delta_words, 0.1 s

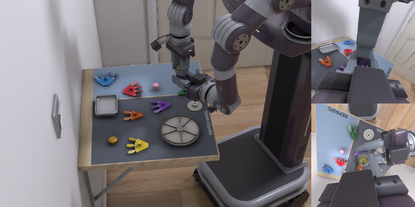R 47 1067 1258, 1 100 1, 58 1 -81, 36. L 45 1109 1263, -67 14 73, 74 0 67, 33. Base. Camera 1244, -2 70 71, 100 3 0

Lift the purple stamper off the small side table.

R near 1 tipaway 0 open 12 L away 1 tipaway 0 close 33 B500500500
